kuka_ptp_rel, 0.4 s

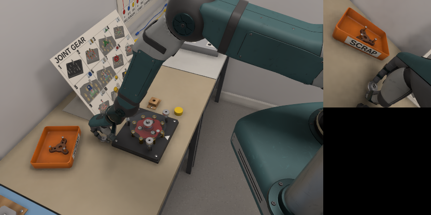R joints -57 73 84 -14 0, 390 529 15, 0 0 -100, 55 84 0, 11, tips 15 28 124, 15 65 125, 6 43 73. Torso joints 836. Base. Camera -177 401 733, 69 -11 -72, -15 -99 1

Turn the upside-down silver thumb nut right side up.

PTP_REL {A1 -0.02, A2 -0.95, A3 0.77, A4 0.17, A5 0.01}
GRIP(0.0)
SET_thumb({thumb_x 1.0, thumb_y 6.7, thumb_z -2.2})
SET_index({index_x 1.1, index_y -5.0, index_z -1.9})
SET_middle({middle_x 0.1, middle_y 0.1, middle_z -2.4})
